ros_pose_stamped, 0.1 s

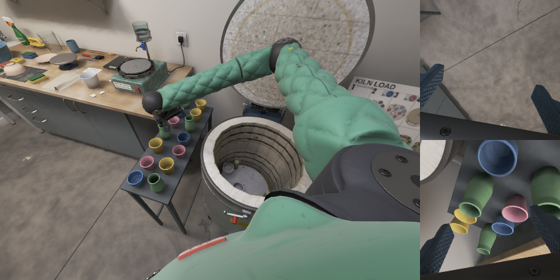R 738 -186 702, 34 -40 -85, 17 92 -36, 96. L 592 694 1052, 0 0 -100, 0 100 0, 110. Base. Head -30 50. Camera 129 -33 1267, 55 -32 -77, -50 -87 1
right_pose: {position: {x: 0.7382, y: -0.1863, z: 0.7020}, orientation: {x: 0.048, y: 0.961, z: -0.198, w: 0.186}}
right_gripper: {position: 0.0960}
left_pose: {position: {x: 0.5921, y: 0.6935, z: 1.0518}, orientation: {x: 0.001, y: -1.000, z: 0.000, w: 0.001}}
left_gripper: {position: 0.1100}
base: {forward: 0.0000, left: 0.0000, turn_left: 0.000}
head: {pan: -0.524, tilt: 0.873}

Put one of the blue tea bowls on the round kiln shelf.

right_pose: {position: {x: 0.7359, y: -0.1900, z: 0.6942}, orientation: {x: 0.112, y: 0.968, z: -0.176, w: 0.143}}
left_pose: {position: {x: 0.5919, y: 0.6931, z: 1.0522}, orientation: {x: 0.000, y: -1.000, z: 0.000, w: 0.001}}
base: {forward: 0.0000, left: 0.0001, turn_left: 0.000}
